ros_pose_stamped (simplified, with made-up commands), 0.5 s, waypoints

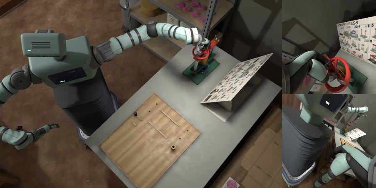R 312 -199 147, -27 0 -96, -25 97 7, 81, tips 13 -10 103, 18 89 104, 3 90 105. L 183 758 333, 0 -1 -100, 31 -95 1, 20, tips 12 -21 104, 18 -54 106, 3 -53 105. Base. Camera 898 263 1447, -45 7 -89, 28 96 -6
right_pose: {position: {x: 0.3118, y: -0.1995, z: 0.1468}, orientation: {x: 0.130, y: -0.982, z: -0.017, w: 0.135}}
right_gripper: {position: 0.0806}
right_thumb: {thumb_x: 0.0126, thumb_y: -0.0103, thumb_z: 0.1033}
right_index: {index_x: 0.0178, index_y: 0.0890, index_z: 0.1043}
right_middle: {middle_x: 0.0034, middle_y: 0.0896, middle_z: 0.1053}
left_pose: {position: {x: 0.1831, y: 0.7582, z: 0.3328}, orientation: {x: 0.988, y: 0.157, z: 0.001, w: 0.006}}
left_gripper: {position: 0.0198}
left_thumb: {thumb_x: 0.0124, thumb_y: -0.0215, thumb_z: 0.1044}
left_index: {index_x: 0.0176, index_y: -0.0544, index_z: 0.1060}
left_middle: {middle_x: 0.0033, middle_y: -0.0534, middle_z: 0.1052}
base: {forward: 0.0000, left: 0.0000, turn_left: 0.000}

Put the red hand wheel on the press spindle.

right_pose: {position: {x: 0.3115, y: -0.1994, z: 0.1463}, orientation: {x: 0.130, y: -0.982, z: -0.017, w: 0.135}}
left_pose: {position: {x: 0.1237, y: 0.8356, z: 0.3445}, orientation: {x: 0.966, y: 0.259, z: 0.000, w: 0.003}}
left_gripper: {position: 0.0053}
left_thumb: {thumb_x: 0.0141, thumb_y: -0.0352, thumb_z: 0.1006}
left_index: {index_x: 0.0170, index_y: -0.0444, index_z: 0.1031}
left_middle: {middle_x: 0.0038, middle_y: -0.0499, middle_z: 0.1044}
base: {forward: -0.0001, left: 0.0001, turn_left: 0.000}
